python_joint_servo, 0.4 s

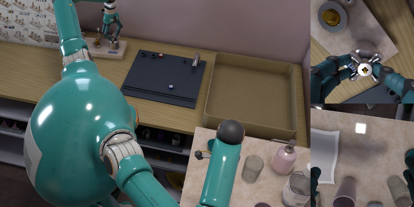R joints 10 94 42 127 -67 111 166, 302 -383 254, 0 1 -100, 50 87 0, 126, tips 0 -75 146, 12 74 147, -12 74 147. L joints 41 117 -54 81 -56 65 -9, 344 664 111, 0 0 -100, 97 22 0, 28, tips 0 22 145, 12 -24 146, -12 -22 146. Torso joints 425. Base. Camera -128 -790 1187, 31 61 -73, 90 -44 1
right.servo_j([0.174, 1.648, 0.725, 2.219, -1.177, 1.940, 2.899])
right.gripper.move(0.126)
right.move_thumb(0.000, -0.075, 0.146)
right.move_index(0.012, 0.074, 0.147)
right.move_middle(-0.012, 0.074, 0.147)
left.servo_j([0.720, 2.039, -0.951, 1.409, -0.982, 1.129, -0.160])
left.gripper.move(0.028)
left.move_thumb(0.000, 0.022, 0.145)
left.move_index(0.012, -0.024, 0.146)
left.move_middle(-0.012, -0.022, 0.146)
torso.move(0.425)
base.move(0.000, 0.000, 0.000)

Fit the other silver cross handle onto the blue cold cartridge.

right.servo_j([0.175, 1.649, 0.726, 2.218, -1.176, 1.940, 2.900])
left.servo_j([0.718, 2.042, -0.951, 1.413, -0.980, 1.125, -0.160])
left.gripper.move(0.000)
left.move_thumb(0.000, -0.001, 0.135)
left.move_index(0.012, -0.003, 0.139)
left.move_middle(-0.012, -0.002, 0.139)
